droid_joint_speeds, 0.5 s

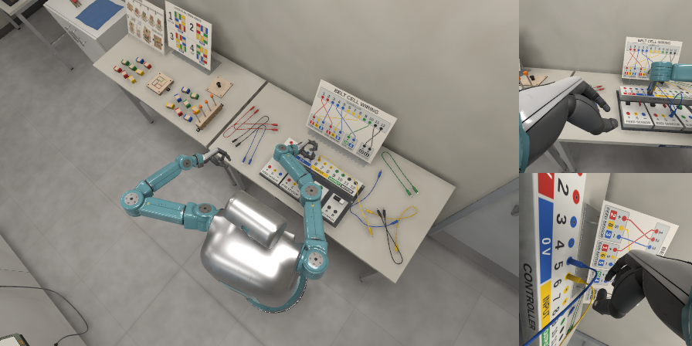R joints 83 -16 -92 40 15 -96 34, 628 -61 959, 7 -85 -53, 100 8 0, 11, tips 17 29 106, 18 65 108, 7 44 74. L joints 64 113 -68 131 129 -25 16, 377 323 1060, 6 -70 -71, -100 -9 0, 9, tips 15 -29 125, 15 -64 126, 6 -44 75. Torso joints 298. Base. Camera -71 -246 2387, 31 27 -91, 41 -90 -13

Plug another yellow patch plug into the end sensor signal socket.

[0.19, 0.63, 0.27, 1.17, 0.43, -0.40, 0.36, 0.91, 0.000, 0.000, 0.000, 0.000, 0.000, 0.000, -0.002, 0.000, 0.000, 0.00, 0.00, 0.00, 0.00, 0.00, 0.00, 0.00, 0.90, 0.000, 0.000, 0.000, 0.000, 0.000, 0.000, 0.000, 0.000, 0.000, 0.001, 0.000, 0.000, 0.000]
